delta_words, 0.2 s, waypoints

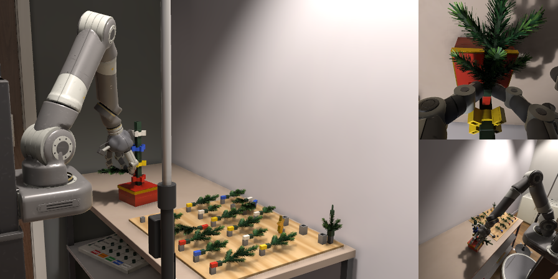R -321 530 1902, 21 93 31, -70 -8 71, 5, tips 0 -17 175, 30 95 176, 0 12 177, -30 94 177. Base. Camera 1436, 0 21 98, 100 -1 0

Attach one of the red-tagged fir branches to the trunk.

R left 1 down 6 near 1 tipaway 0 close 5t500519492i500500500m500471485r500500500 B500500500
